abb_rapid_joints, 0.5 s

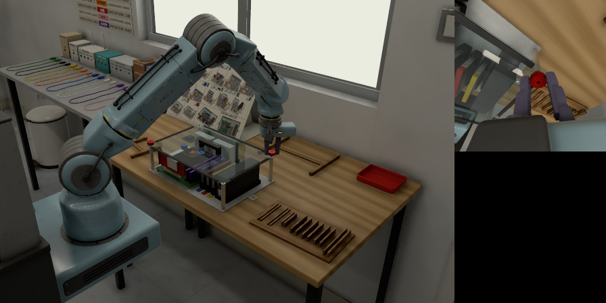R joints 29 44 26 94 -39 56 -58, 601 -119 115, 0 0 -100, 77 -64 0, 21. Torso joints 473. Base. Camera -358 -864 742, 64 61 -46, 69 -72 0
MoveAbsJ [28.8,44.5,25.6,93.5,-38.9,55.7,-58.1], vmax, fine, tool0;
g_MoveTo 21.4;
Set_torso [472.8];
Set_base [0.0,0.0,0.0];

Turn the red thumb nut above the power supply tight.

MoveAbsJ [17.5,43.3,9.0,90.9,-23.0,54.0,-2.5], vmax, fine, tool0;
g_MoveTo 16.7;
